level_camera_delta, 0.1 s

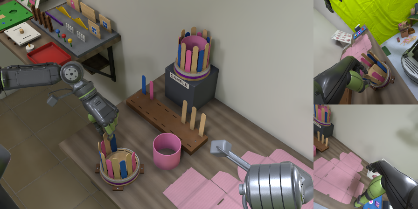R 218 616 321, 0 100 0, 71 0 70, 96, tips 15 -12 123, 21 106 124, 4 106 125, -13 107 122, -28 104 102. L -164 881 686, 8 99 -6, -77 10 63, 7, tips 15 -31 124, 16 -63 125, 7 -44 65, -10 -41 59, -21 -39 53. Base. Camera 1015, 0 73 68, 100 0 0

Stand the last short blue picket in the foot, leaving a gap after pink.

R500500500 L500500500500500500501t500501500i500500500m500500506r500501505l501500503 B500500500
